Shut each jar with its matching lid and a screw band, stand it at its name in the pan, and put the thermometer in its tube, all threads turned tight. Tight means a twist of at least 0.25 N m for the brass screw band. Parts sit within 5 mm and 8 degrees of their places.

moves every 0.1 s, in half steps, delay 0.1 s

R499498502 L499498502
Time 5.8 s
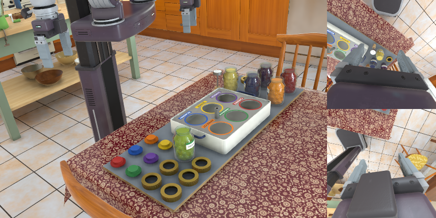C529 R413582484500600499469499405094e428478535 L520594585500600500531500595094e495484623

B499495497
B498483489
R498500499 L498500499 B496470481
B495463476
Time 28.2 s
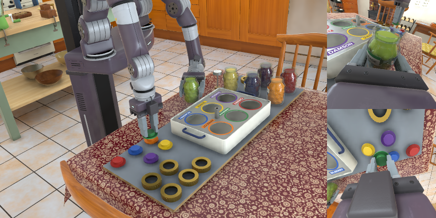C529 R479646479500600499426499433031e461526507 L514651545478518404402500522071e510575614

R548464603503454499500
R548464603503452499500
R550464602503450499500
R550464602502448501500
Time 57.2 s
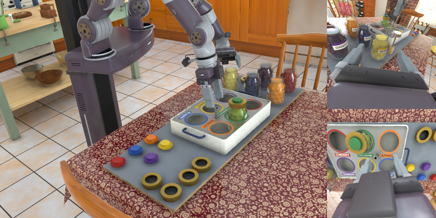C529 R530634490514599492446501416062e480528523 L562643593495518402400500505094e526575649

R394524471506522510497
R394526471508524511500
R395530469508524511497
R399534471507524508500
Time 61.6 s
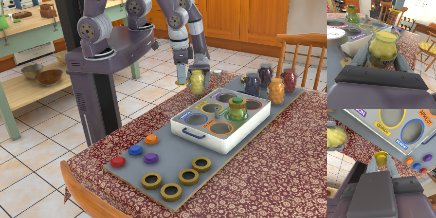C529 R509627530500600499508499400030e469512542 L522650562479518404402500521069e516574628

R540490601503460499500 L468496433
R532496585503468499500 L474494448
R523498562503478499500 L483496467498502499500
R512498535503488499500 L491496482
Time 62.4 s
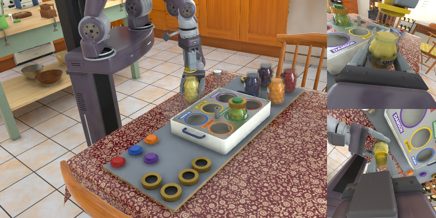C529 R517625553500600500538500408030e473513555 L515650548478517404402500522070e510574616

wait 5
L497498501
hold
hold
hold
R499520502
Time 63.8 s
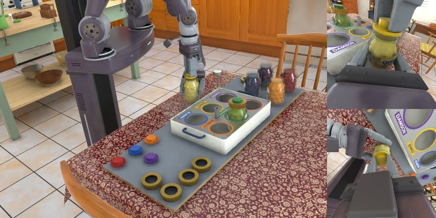C529 R518633553500600500538500408030e477517555 L515650548478517404402500522070e510574616

R499506502500500500517
hold
hold
hold
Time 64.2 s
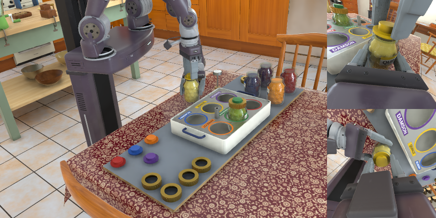C529 R518634553499600500538500408047e479518555 L515650548478517404402500522069e511575616

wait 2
R496472494499496497500
R498450481499494497504
R497462447499486497500
R497492414499478497500
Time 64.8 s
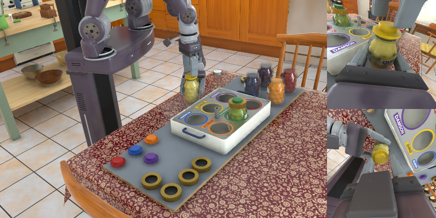C529 R518629551501600500540500408051e475515554 L515650548478517404402500522069e511574616

R498514394499474497500
R499522388497472496505
R499526386497470496500
R497528387495468497503
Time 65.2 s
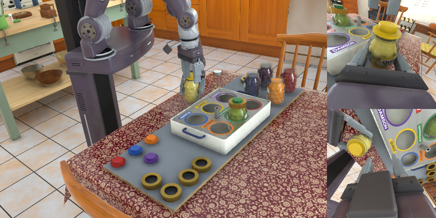C529 R518630531503600500556498417056e475517543 L515650548478517404402500522069e511574616

R497528387495466497500
R498528386495466497503
R498528386492464498500
R499530384491462500500
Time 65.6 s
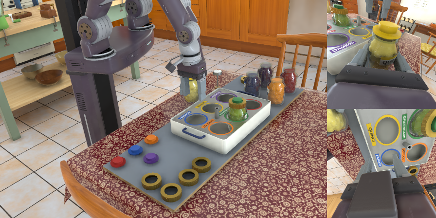C529 R517636506505600499574496433062e477523529 L515650548478517404402500522069e510574616

R498528386491460500500
R498528386490460502505
R498528386489458504500
R498528386491456505503
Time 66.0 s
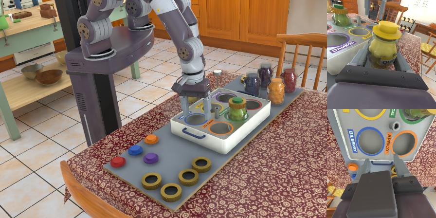C529 R517643482505600495590494457067e478533515 L515650548478517404402500522069e510574616

R498528386491456505500
R497528387492456507500
R496522407492464507500
R496516434494474504500
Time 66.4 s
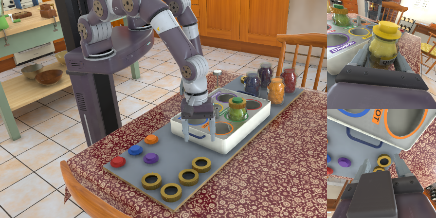C529 R516649458502600492599497488070e478548503 L515650548478517404402500522069e510574616

R500506464496484503500
R500500487497492501500
R499498497
hold
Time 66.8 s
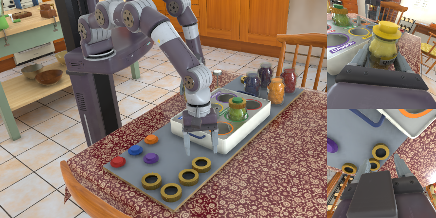C529 R516652448501600490600499502070e478556499 L515650548478517404402500522069e510574616

hold
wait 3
R500496504
hold
hold
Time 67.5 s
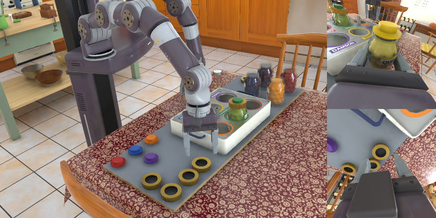C529 R516652448501599490600499502070e478556499 L515650548478517404402500522069e510574616

hold
R498528504
R496556503499500502500
R496560503
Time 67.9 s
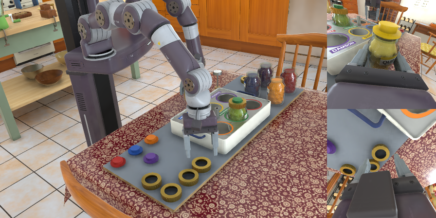C529 R516656448501599490600499502070e478557498 L515650548478517404402500522069e510574616

R499544502
R498524504
R498508504
hold
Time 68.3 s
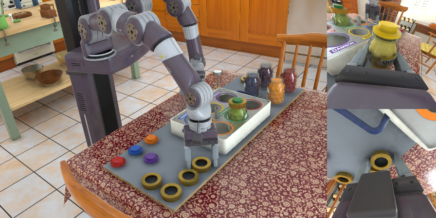C529 R516665448500599489600500502070e479565497 L515650548478517404402500522069e510574616

hold
R499498502500500500477
hold
hold
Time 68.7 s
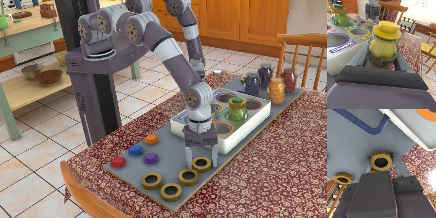C529 R516665448500599490600500502058e479566497 L515650548478517404402500522069e510574616

R498496504
hold
hold
hold
R498470504
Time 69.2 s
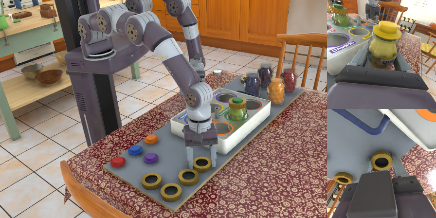C529 R516665448500599490600500502058e479566497 L515650548478517404402500522069e510574616

R497440505500498500500
R498420519500496500500
R499418535500492500500
R499424557500486500500
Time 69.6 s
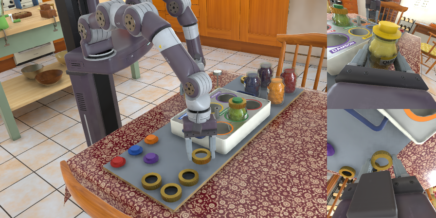C529 R516655449501599489600500503058e478556499 L515650548478517404402500522069e510574616

R500436578502480501500
R499452593502476501500
R500462602502472501500
R500470606502470501500
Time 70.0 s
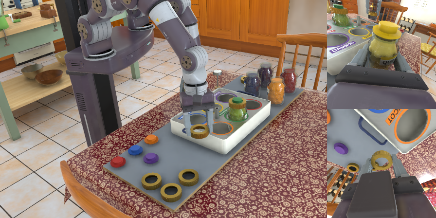C529 R516642464502599489599500517058e477539508 L515650548478517404402500522069e510574616

R499472608502468501500
R498474610502468501500
R498474610502466501500
R500474609502464501500
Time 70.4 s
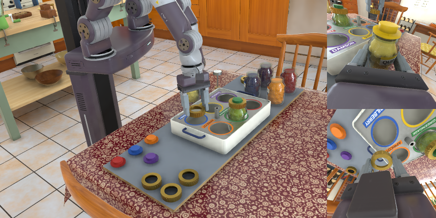C529 R516635489505599490591500541058e475524524 L515650548478517404402500522069e510574616

R500476609502462501500
R500476611502462501500
R500474609502460501500
R499474608502458501500
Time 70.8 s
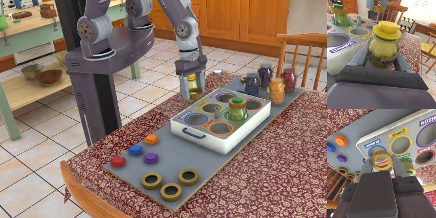C529 R517631509507599491579501561058e474519534 L515650548478517404402500522069e510574616

R498476610502458501500
R500478611502456501500
R500480609504454502500
R499492608504454500500
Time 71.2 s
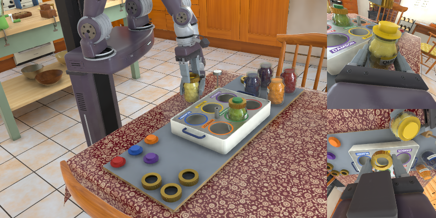C529 R517626531509599492556501583058e470513546 L515650548478517404402500522069e510574616

R500506602503456499500
R498524572503470499500
R500534538502484501500
R500526513
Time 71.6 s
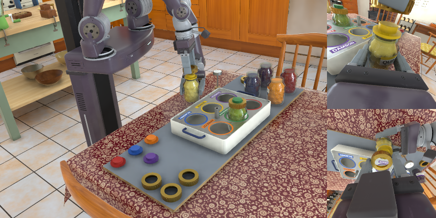C529 R517627551510599496530501595058e471513555 L515650548478517404402500522069e510574616

R500512504
hold
R496500503
hold
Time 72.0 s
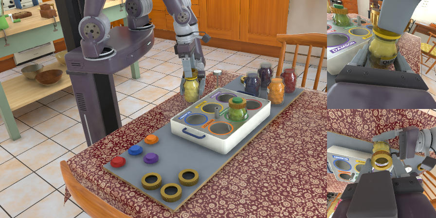C529 R518631553510599497528500596058e473515556 L515650548478517404402500522069e510574616

hold
hold
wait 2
R496498498
hold
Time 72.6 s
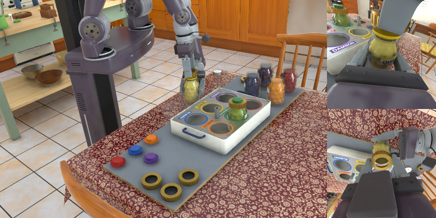C529 R517631553510599497528500596058e473515556 L515650548478517404402500522069e510574616

hold
hold
R499506502
R501514503
